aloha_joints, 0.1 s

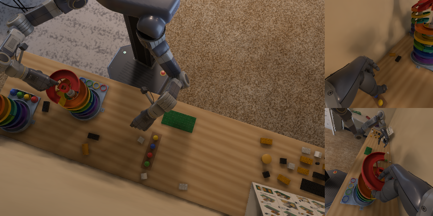R joints 30 83 -53 71 108 -103 -35, 478 -101 1085, -23 3 -97, 6 100 2, 20, tips 17 23 125, 15 70 125, 6 45 62, -10 43 55, -22 42 51. L joints 69 45 -35 107 68 -102 -5, 433 328 999, 2 -27 -96, -97 24 -9, 31, tips 15 -15 125, 14 -79 125, 6 -44 74, -10 -40 66, -21 -39 60. Torso joints 548. Base. Camera 558 540 2250, -18 -11 -98, -50 87 0
[1.211, 0.793, -0.611, 1.874, 1.192, -1.788, -0.081, 0.33, 0.015, -0.015, 0.125, 0.014, -0.079, 0.125, 0.006, -0.044, 0.074, -0.010, -0.040, 0.066, -0.021, -0.039, 0.060, 0.528, 1.451, -0.934, 1.239, 1.877, -1.793, -0.607, 0.20, 0.017, 0.023, 0.125, 0.015, 0.070, 0.125, 0.006, 0.045, 0.062, -0.010, 0.043, 0.055, -0.022, 0.042, 0.051, 0.548, 0.000, 0.000, 0.000]

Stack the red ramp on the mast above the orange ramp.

[1.211, 0.793, -0.610, 1.874, 1.191, -1.788, -0.081, 0.33, 0.015, -0.015, 0.125, 0.014, -0.079, 0.125, 0.006, -0.043, 0.073, -0.010, -0.040, 0.065, -0.021, -0.039, 0.059, 0.534, 1.431, -0.940, 1.249, 1.866, -1.786, -0.615, 0.05, 0.018, 0.043, 0.120, 0.018, 0.051, 0.120, 0.006, 0.045, 0.062, -0.010, 0.043, 0.055, -0.022, 0.042, 0.051, 0.548, 0.000, 0.000, 0.000]
